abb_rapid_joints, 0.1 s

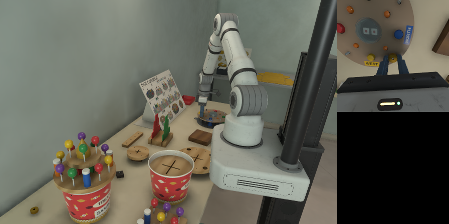R joints 70 47 104 1 29 110, 239 -498 68, 0 0 -100, 2 100 0, 22. Torso joints 541. Base. Camera 196 877 642, 17 -91 -39, -98 -20 4
MoveAbsJ [70.3,46.8,104.4,0.6,28.8,110.3], vmax, fine, tool0;
g_MoveTo 22.3;
Set_torso [540.8];
Set_base [0.0,0.0,0.0];

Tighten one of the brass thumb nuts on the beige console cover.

MoveAbsJ [70.4,46.9,104.4,0.7,28.8,111.5], vmax, fine, tool0;
g_MoveTo 0.0;
